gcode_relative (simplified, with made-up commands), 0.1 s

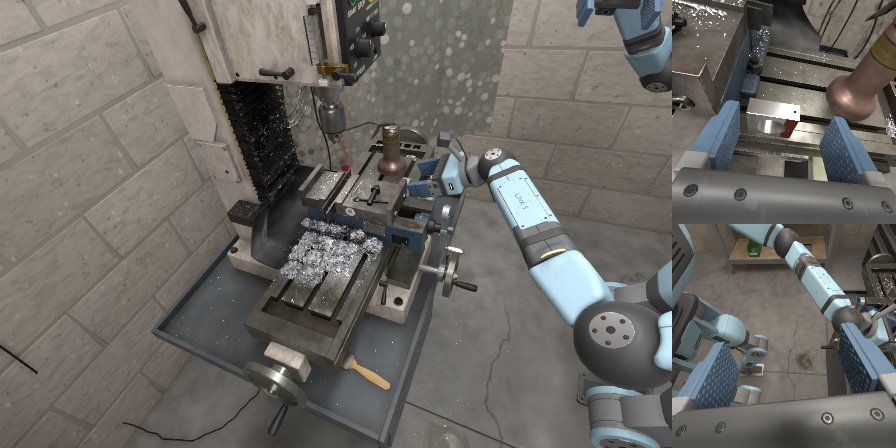R 435 -218 1292, -10 92 -39, 98 16 10, 94. L 734 -13 1006, 93 1 -37, 1 -100 0, 76. Camera 563 650 1540, 39 -60 -70, -90 -42 -13

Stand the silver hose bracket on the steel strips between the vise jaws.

T1 G91 G1 X0.0 Y-0.1 Z0.0
T2 G91 G1 X1.5 Y0.4 Z-0.3
